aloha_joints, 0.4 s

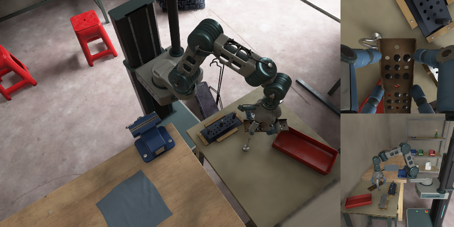R joints -2 -17 14 101 0 64 -77, 580 132 995, 1 0 -100, -11 99 0, 78, tips 0 -48 156, 48 0 157, 0 48 157, -48 0 157. Torso joints 589. Base. Camera 777 -375 1874, -47 24 -85, 58 81 -10
[-0.043, -0.296, 0.244, 1.769, -0.003, 1.117, -1.344, 0.48, 0.000, -0.048, 0.156, 0.048, 0.000, 0.157, 0.000, 0.048, 0.157, -0.048, 0.000, 0.157, 0.589, 0.000, 0.000, 0.000]

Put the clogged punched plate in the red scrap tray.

[-0.175, -0.187, 0.557, 1.341, -0.003, 1.202, -0.990, 0.39, 0.000, -0.023, 0.149, 0.007, 0.000, 0.141, 0.000, 0.008, 0.141, -0.008, 0.000, 0.141, 0.589, 0.000, 0.000, 0.000]
